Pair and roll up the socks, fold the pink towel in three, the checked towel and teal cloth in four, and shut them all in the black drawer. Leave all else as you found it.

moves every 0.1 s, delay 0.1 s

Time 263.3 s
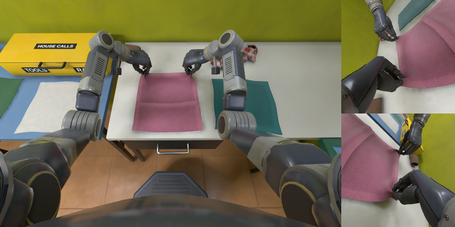C562 R523643382496598520403492523000t515542624i525551625m504552626r488547622l472549609e549613295 L468643382503598519403508477000t515462625i522447626m504449626r487453622l472451609e432612295 E500562

R501481486511500500500m501491496 L501481485511500500500
R500480484511500500500 L500481484511500500500
R500482483510500500500 L500482483511500500500
R500484482510500500500i494484493 L500483482511500500500
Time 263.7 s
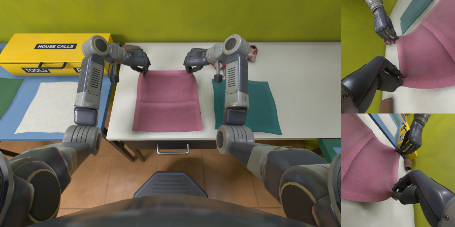C562 R523634375497592538403488521000t516542624i525552626m504552626r488547622l472549609e549621284 L468634376504593538403512479000t515461625i522447626m504449626r487453622l472451609e432620284 E500562

R500486482511500500500 L500486481511500500500
R501489482510500500500 L500489481510500500500
R501491481509500500500i491486494 L500491481509500500500
R500492479509500500500 L500492480508500500500
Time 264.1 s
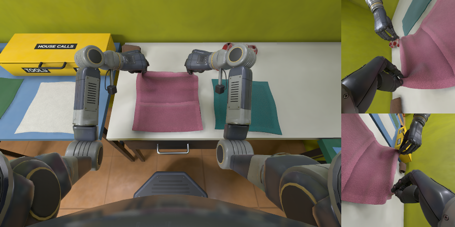C562 R524628368497585552403485519000t516552621i525546624m505549625r488547622l472549609e549627274 L468628368504585552403516481000t515461625i522447626m504449626r487453622l472451609e434626273 E500562

R500493478508500500500t503516491i495488494 L501493478508500500500
R500493477508499501500i499486493 L501493477508500500500
R500494476508499501500t504514492i498488494r500504500l500503500 L500494476508500500500
R500495475508500500500t503515492i495491496 L500495475508500501500
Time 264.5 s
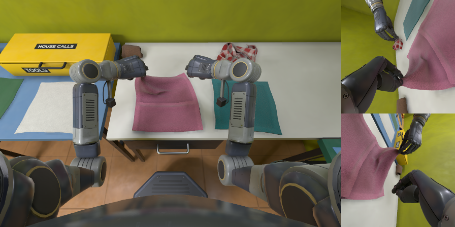C562 R523625361496579561403482517000t515553620i525546624m504549625r488547622l472549609e550630265 L468625361504579561403518482000t515461625i522447626m504449626r487453622l472451609e436629264 E500562

R500496476508500500500t503514493l500503500 L500496475508500501500
R500498476508500500500t501506497i496495498m500496498r500501500 L501497476508500500500
R501500477507500500500t500497500i498498499m500498499 L501499477507500500500
R500501477506500500500t499491502i499501500m499500500 L500502477506500500500
